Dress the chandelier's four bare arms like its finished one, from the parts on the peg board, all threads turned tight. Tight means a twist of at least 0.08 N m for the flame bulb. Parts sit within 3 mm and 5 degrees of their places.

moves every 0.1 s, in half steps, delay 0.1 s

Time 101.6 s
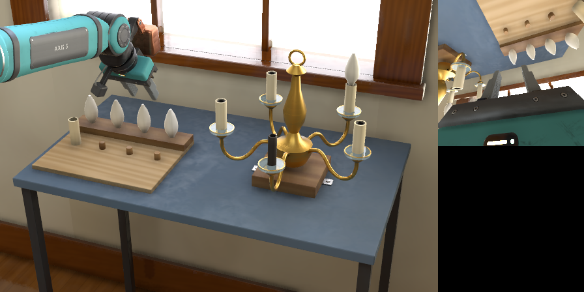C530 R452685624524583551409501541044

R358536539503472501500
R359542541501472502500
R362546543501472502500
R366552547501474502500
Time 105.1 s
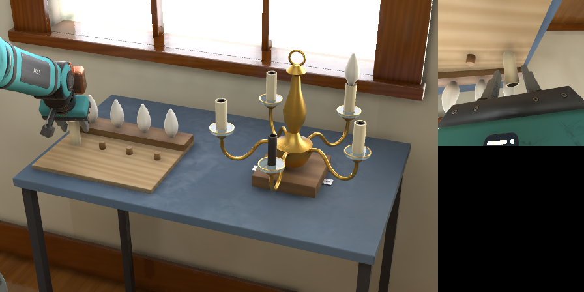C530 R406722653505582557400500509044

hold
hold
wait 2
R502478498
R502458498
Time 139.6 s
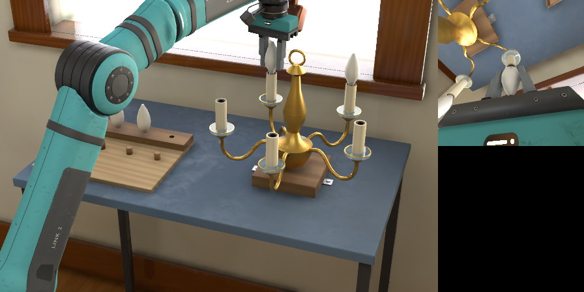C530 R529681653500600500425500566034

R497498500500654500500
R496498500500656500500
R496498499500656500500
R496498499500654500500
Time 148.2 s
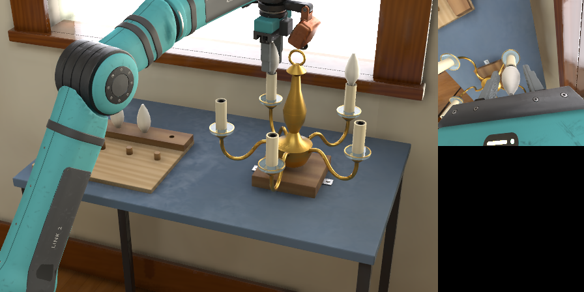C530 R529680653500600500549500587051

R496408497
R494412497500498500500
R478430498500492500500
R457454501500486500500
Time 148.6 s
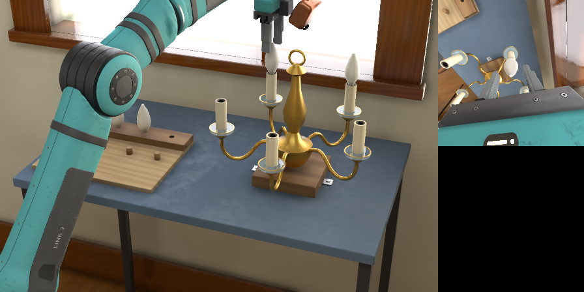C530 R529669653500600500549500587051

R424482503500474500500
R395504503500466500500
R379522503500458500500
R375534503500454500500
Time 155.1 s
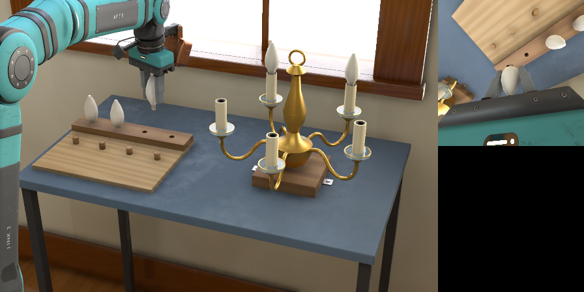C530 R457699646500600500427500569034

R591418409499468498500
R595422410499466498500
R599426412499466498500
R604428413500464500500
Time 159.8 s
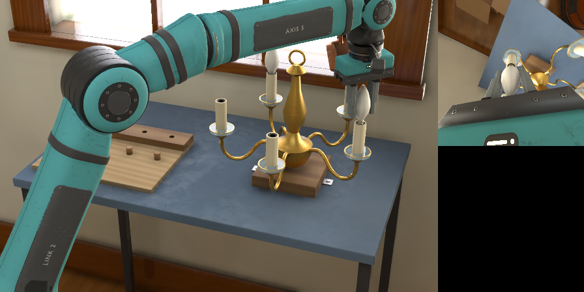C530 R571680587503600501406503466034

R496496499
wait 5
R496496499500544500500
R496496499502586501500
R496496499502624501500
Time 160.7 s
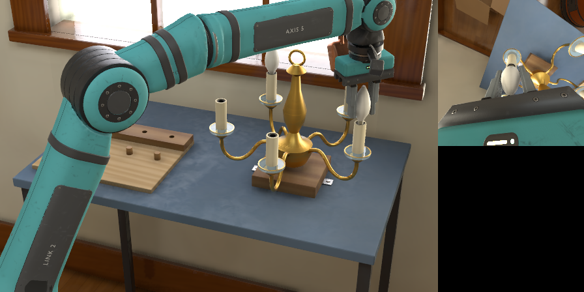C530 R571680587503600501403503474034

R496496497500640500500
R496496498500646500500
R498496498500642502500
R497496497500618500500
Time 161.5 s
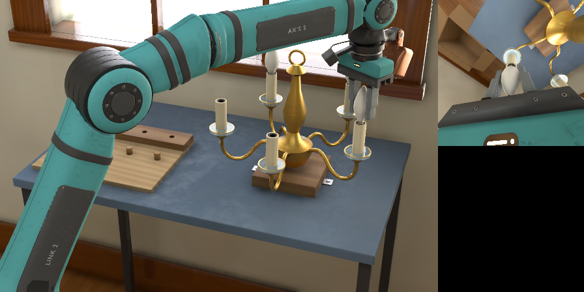C530 R571681587502600498443503582034

R496496500500554500500
R496496498500576500500
R496496498500606500500
R496496499500628500500
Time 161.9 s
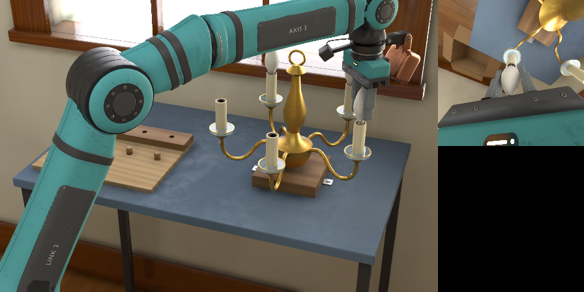C530 R571681587501600497473503596034

R496496499500640500500
R496496498500644500500
R496496499500646500500
R496496500501646502500
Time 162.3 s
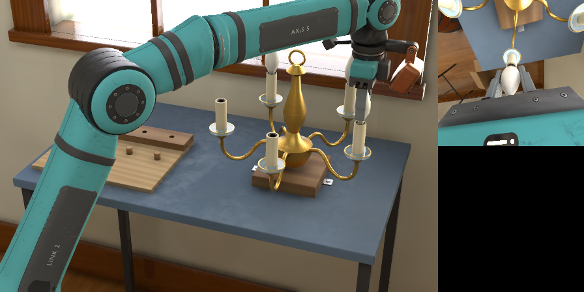C530 R571681587499600498544503590034

R494496499501646502500
R494496500501646501500
R496496499500646500500
R496496500499646502500
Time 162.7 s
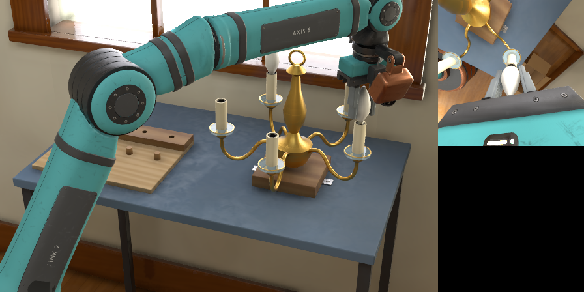C530 R571681587497600500595503532034

R496496499500646502500
R496496500500646502500
R496496501500638502500
R496496500501602502500
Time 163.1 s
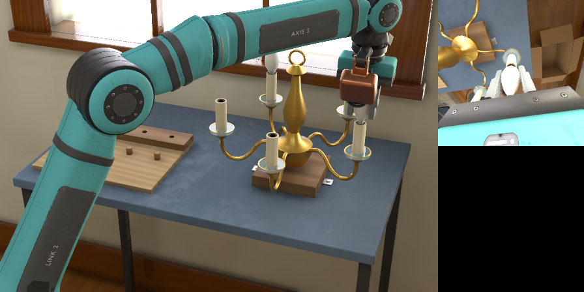C530 R571681587498600502590503456034

hold
hold
hold
hold
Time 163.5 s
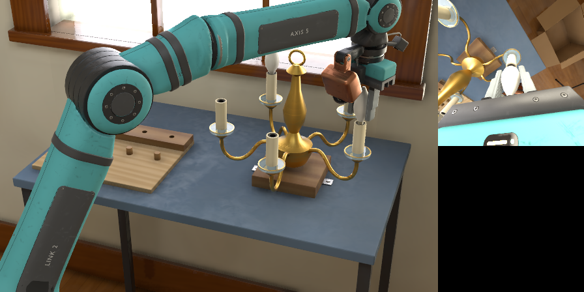C530 R571681587498600502569503428034

hold
R496496499500500500510
hold
hold
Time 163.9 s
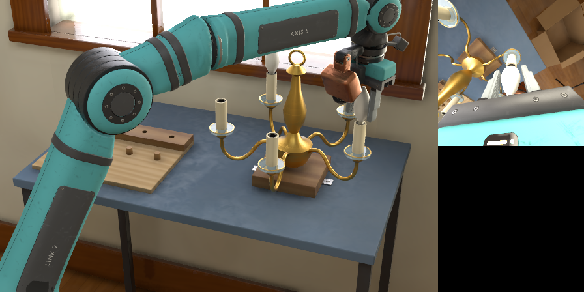C530 R571681587498600502569503428044

hold
R499498499500494500500
R499498499500454497500
R499496499497410494500
R499496499497372494500
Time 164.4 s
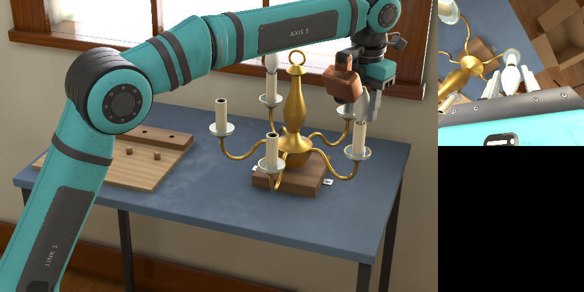C530 R571681587498600502576503435044

R499496498498354494500
R500496500499348498500
R498498500500346498500
R498496500500346498500
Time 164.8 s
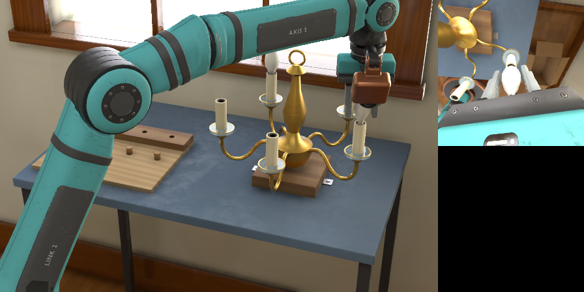C530 R571681587500600501600500495044

R496498499500346498500
R496496499501346498500
R497496498501346498500
R499496499500346500500
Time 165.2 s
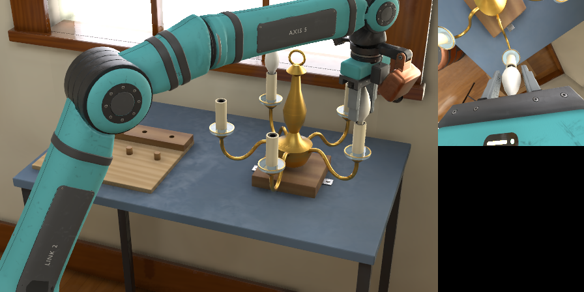C530 R571681587500600500571500570044

R497496499500346500500
R497496499499346498500
R498498498502346498500
R496496498502346498500
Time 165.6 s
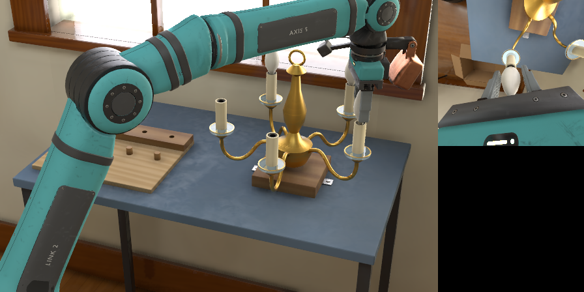C530 R571681587500600500486500599044

R498496500500346500500
R498496499500346500500
R498496499500346500500
R497498497502346499500
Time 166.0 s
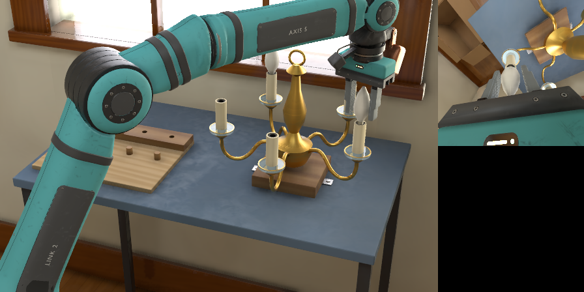C530 R571681587500600500424500565044

R496496497502346499500
R498496499502346499500
R498496500500346500500
R498498500500346500500
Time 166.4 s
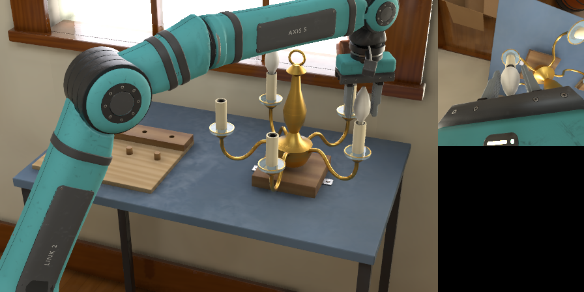C530 R571681587500600501402500478044

R498498499501346498500
R497496498501346498500
R497496497500346497500
R497496500499346498500
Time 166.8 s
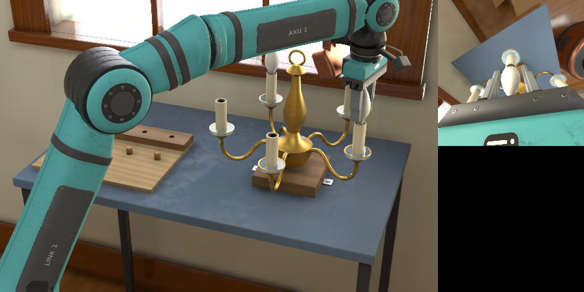C530 R571681587500600501450501413044

R497498499499354498500
R498496500500392500500
hold
R498496498500474500500
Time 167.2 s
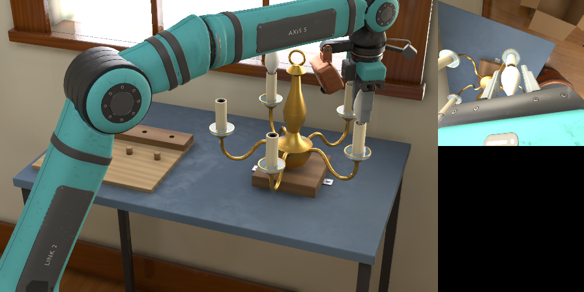C530 R571681587500600501515501401044

R499498498498492500487
hold
R496496499
hold
R496496499500508500496
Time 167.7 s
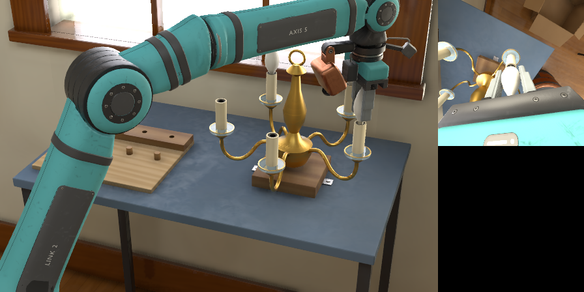C530 R571681587500600500527500404034

R496496499500546500500
R496496499500592500500
R496498499500628500500
R496498500500646500500
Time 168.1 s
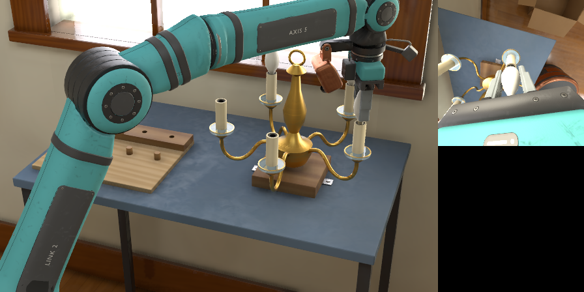C530 R571681587500600500500500400034

R498498498500652502500
R498498499501654502500
R497498499501654502500
R496498498500654500500
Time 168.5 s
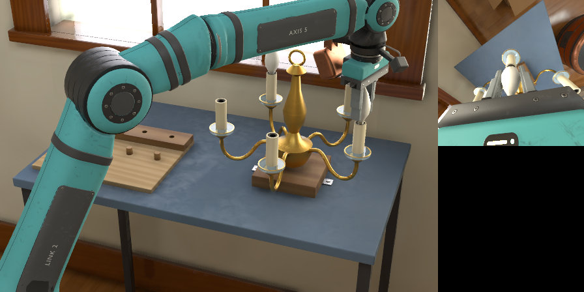C530 R571681587500600501435500424034

R497498498500654500500
R496498498499654502500
R496498499500656502500
R496498498500656502500
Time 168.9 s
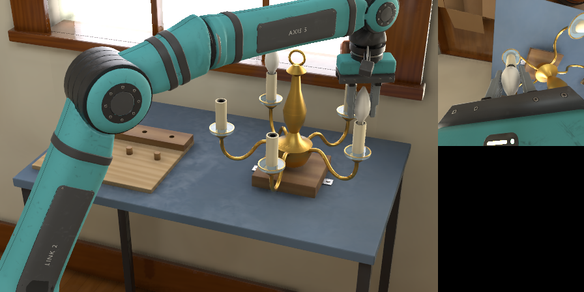C530 R571681587500600501400500506034

R496498499500654502500
R495498498501654502500
R496498498501654502500
R496498499501650501500
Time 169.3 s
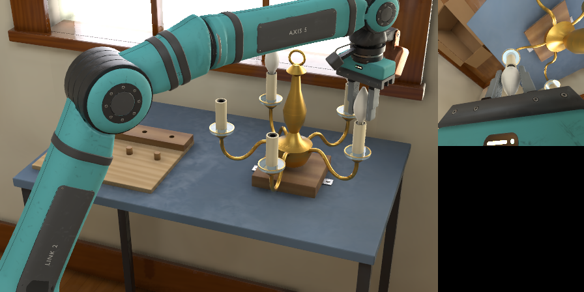C530 R571681587500600500437500578034

R496498500502624501500
R496496499502594501500
R496496499500568500500
R496496500500556500500
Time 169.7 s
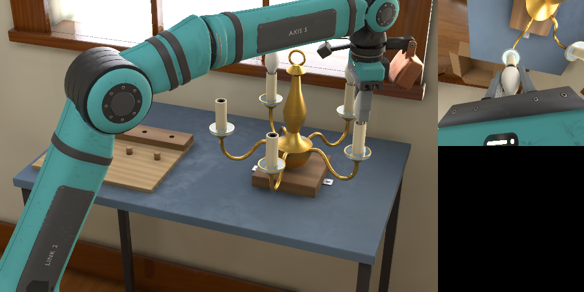C530 R571681587500600500498500600034

R496496498500552500500
R496496498500554502500
R496496499500578502500
R496498499500608502500
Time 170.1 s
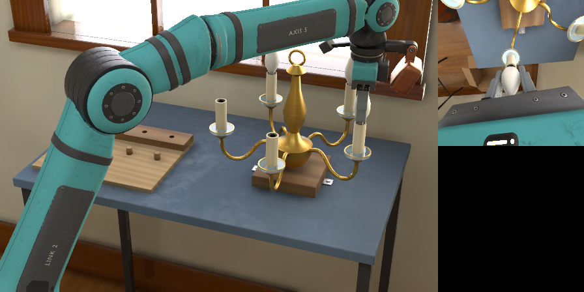C530 R571681587500600500527500596034

R496498499500634500500
R496498500500646500500
R496498498500652500500
R496498499500654500500
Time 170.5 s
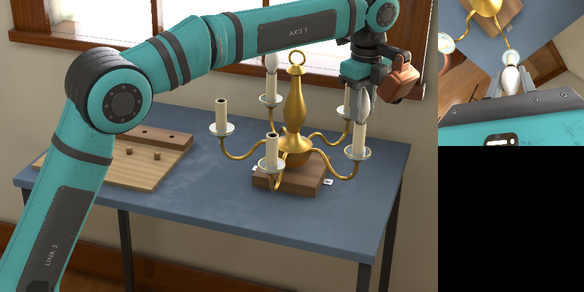C530 R571681587500600500582500557034

R496498500500654500500
R496498499500654500500
R496498500500654502500
R496498500500650502500
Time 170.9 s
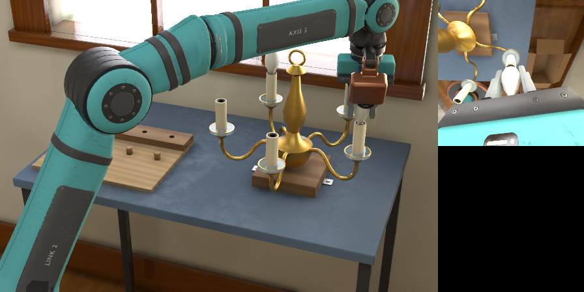C530 R571681587500600500598500479034

R496496499501614502500
R497496499501568502510
hold
hold
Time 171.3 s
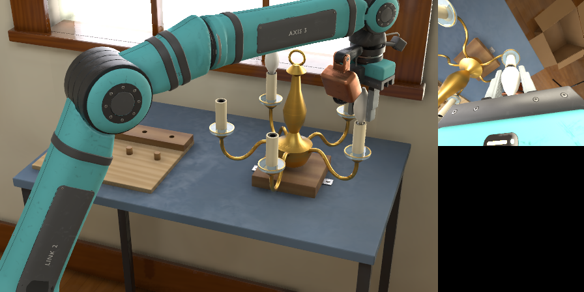C530 R571681587500600500571500429034

hold
hold
hold
R496498499501456499500
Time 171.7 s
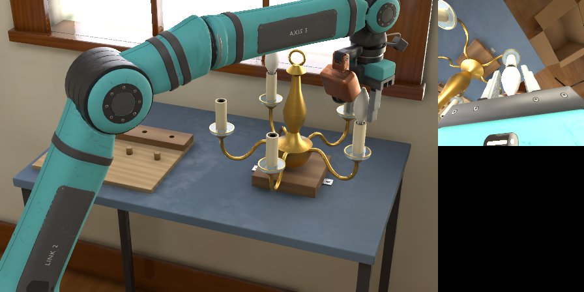C530 R571681587499600501568501427044

R496498499500414497500
R496498499500376497500
R497496500499362498500
R499496498500358500500
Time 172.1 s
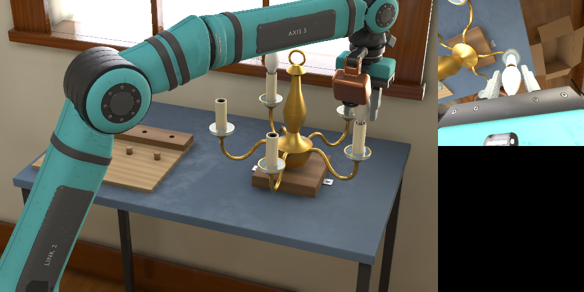C530 R571681587500600501592500462044

R497496499500356500500
R498496498500356500500
R496496500500356498500
R498496499501356498500
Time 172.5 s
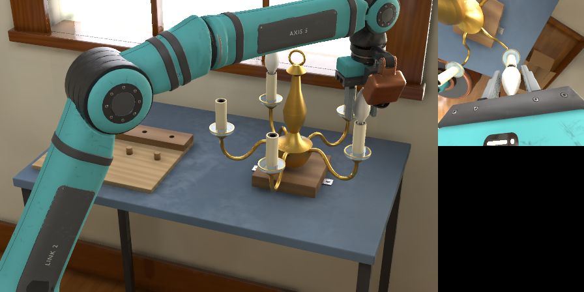C530 R571681587499600500596501527044

R498496499501356498500
R498496499501356498500
R497498497502356499500
R496498498502356499500
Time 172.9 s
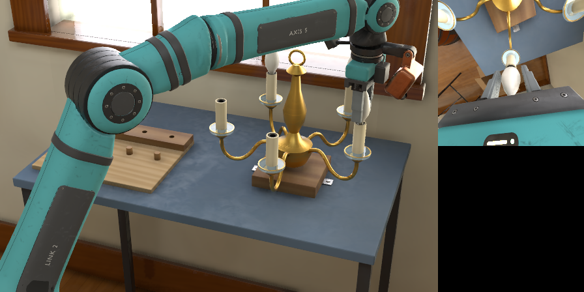C530 R571681587500600500541500591044

R497496499500356500500
R498496498500356498500
R498496500500354498500
R496496499501354498500
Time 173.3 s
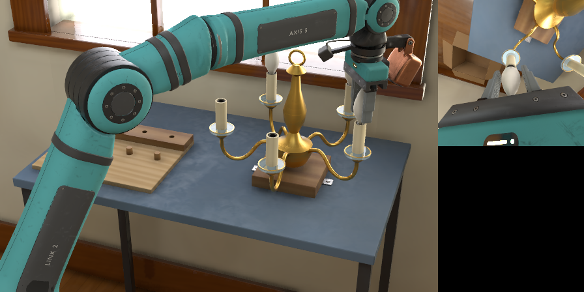C530 R571681587500600500475500597044

R496496498501356498500
R498496499500356500500
R499498499500356500500
R499498498500356500500
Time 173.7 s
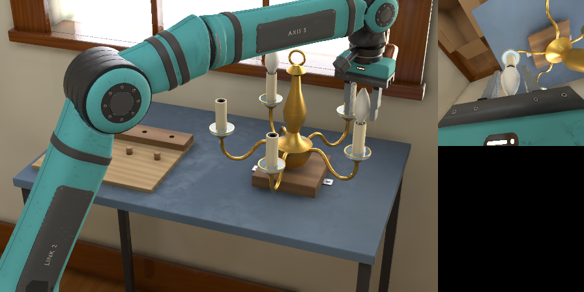C530 R571681587500600500410500543044

R497498499500356500500
R496496499500356500500
R496496500500356500500
R498496500500356500500
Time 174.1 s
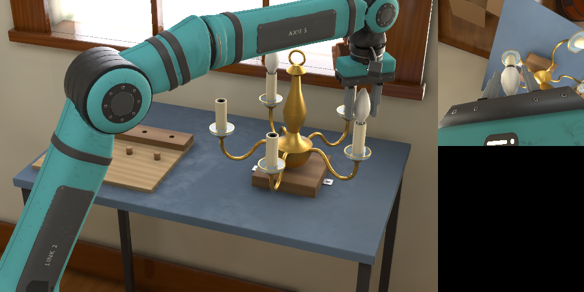C530 R571681587500600500406500467044

R498496499500356500500
R498496499500356500500
R497496497500356500500
R497496499500356500500
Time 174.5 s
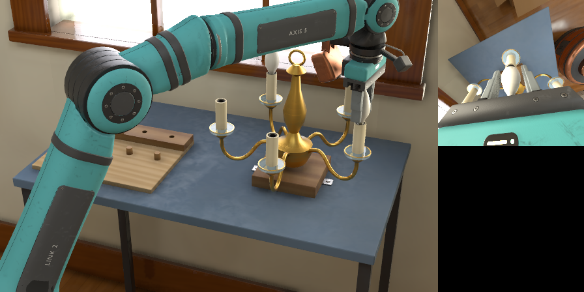C530 R571681587500600500455500411044

R497496499500362500500
R498496498500398500500
R498498498500440500500
hold
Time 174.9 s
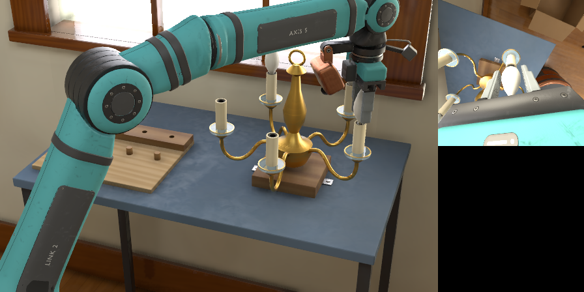C530 R571681587500600500522500402044

R496498499500494498487
hold
R496496499
R496496499500500500500
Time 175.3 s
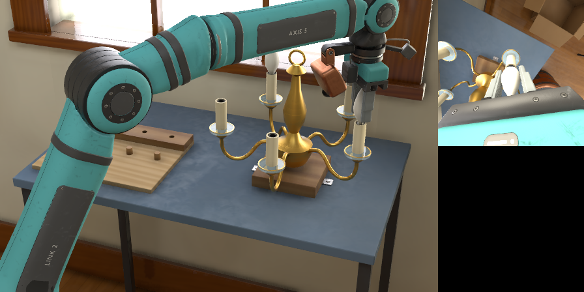C530 R571682587500600500527500404034

R496496499500508500500
R496496499500546500496
R496496499500592500500
R496496499500628500500
R496496500500648500500
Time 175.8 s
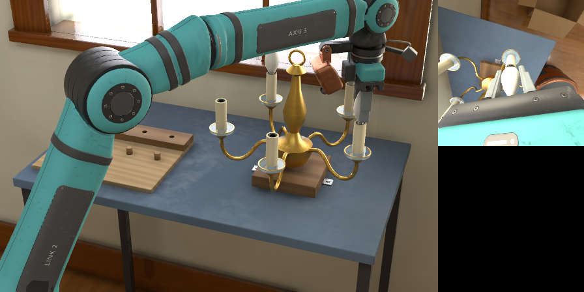C530 R571682587500600500502500400034

R496496498500654502500
R498496499501656502500
R497496499501656502500
R496496498500656500500
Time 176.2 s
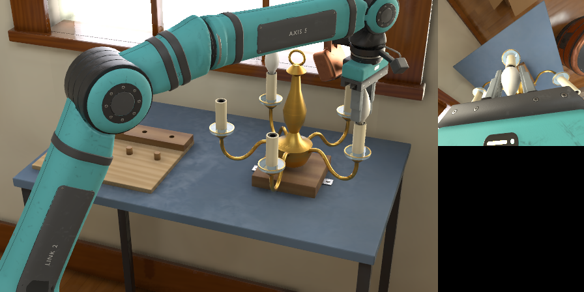C530 R571682587500600500429500430034

R497496498500654500500
R496496498500654500500
R496496499500654500500
R496496498500654502500
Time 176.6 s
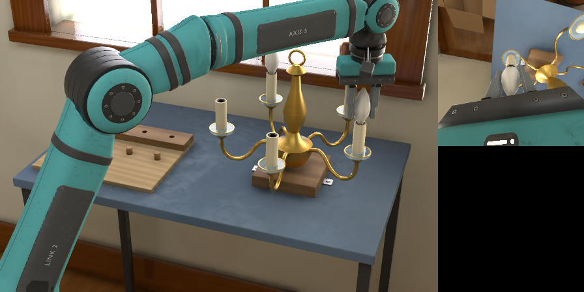C530 R571682587500600500400500505034

R496496499500654502500
R496496500501654502500
R496496498501654502500
R496496499500656500500
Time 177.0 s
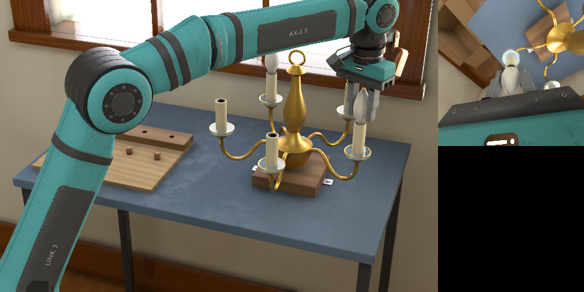C530 R571682587500600500436500577034

R496496499500656500500
R496496499500656500500
R496496499500654500500
R496496498500654500500
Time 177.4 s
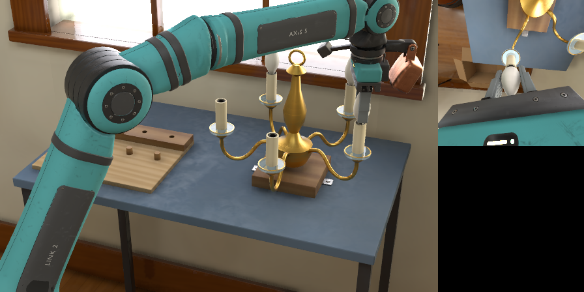C530 R571682587500600500514500599034

R496496499500654500500
R496496500501654502500
R496496498501654502500
R496496499502654501500
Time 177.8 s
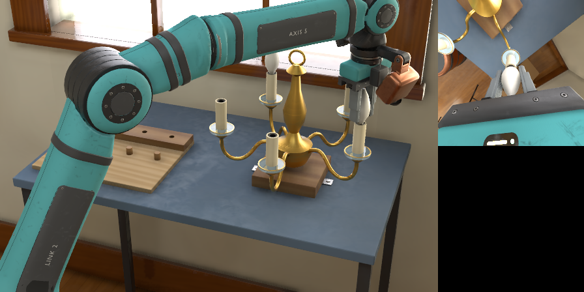C530 R571682587500600500582500557034

R496496500500654500500
R496496499499654502500
R496496500500654502500
R496496500500648502500
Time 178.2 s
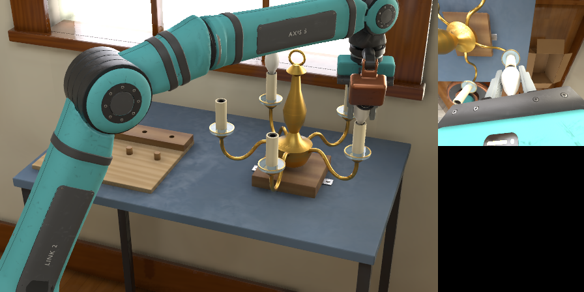C530 R571682587500600500597500478034

R496496499501608502500
R497496499501564502510
hold
hold
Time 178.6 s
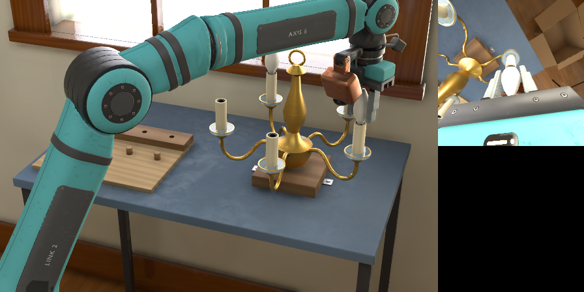C530 R571682587500600500570500429044

hold
hold
hold
R496496499500456500500
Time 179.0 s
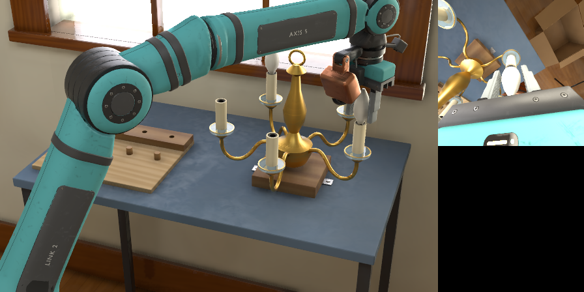C530 R571682587500600501569501427044

R496496499499412499500
R496496499500374497500
R497496500500360497500
R497496499502356499500
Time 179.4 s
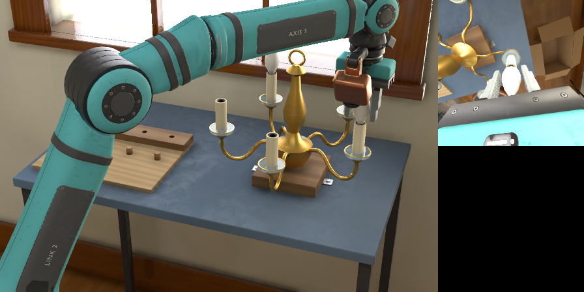C530 R571682587500600500589500455044

R498496499500354500500
R498498498500354500500
R498498498500354498500
R498496499501354498500
